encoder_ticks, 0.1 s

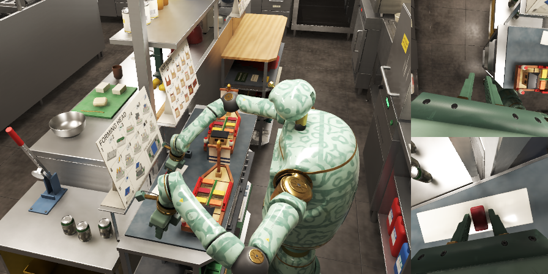R joints 96 18 -122 70 100 -61 83, 608 -152 915, 30 -4 -95, -13 -99 0, 41. L joints 114 80 -89 113 133 -114 62, 424 398 1177, 25 -5 -97, -18 -98 0, 24. Torso joints 382. Base. Camera 69 1137 2081, 22 -79 -57, -97 -26 -2
3135,2258,663,2848,3185,1358,2987,41,3346,2954,1036,3336,3560,751,2750,24,382,0,0,2048

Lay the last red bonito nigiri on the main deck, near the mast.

3136,2258,663,2850,3185,1357,2989,38,3345,2954,1036,3336,3560,751,2750,24,382,0,0,2048
